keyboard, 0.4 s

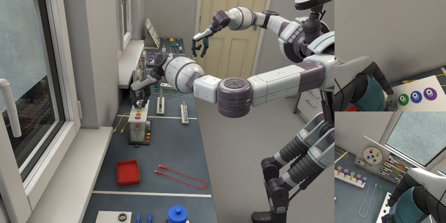R 224 473 1668, 0 100 0, -98 0 20, 9, tips 22 37 153, 23 79 155, 9 54 92. L -117 609 1187, -3 100 0, 96 3 29, 5, tips 21 -41 153, 24 -76 155, 8 -56 78. Base. Camera 777, 2 48 88, 100 -4 0

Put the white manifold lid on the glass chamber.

R> x1 L> z10 thumb -1 11 1 index -1 -10 1 middle 0 1 6
